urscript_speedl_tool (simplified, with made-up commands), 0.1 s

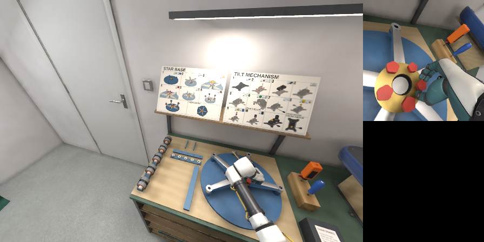R 385 703 400, 0 100 0, 96 0 29, 30, tips 15 24 124, 24 69 125, 6 69 125, -10 41 64, -22 39 58. Base. Head -13 35. Camera 817, 0 58 82, 100 0 0

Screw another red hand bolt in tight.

speedl(in_tool([0.004, 0.002, -0.004, 0.01, 0.00, -0.65]), a=5)
rq_move(176)
set_thumb([0.000, 0.000, 0.000])
set_index([0.000, 0.000, 0.000])
set_middle([0.000, 0.000, 0.000])
set_ring([0.000, 0.000, 0.000])
set_little([0.000, 0.000, 0.000])
set_base([0.000, 0.000, 0.00])
set_head([0.00, 0.00])
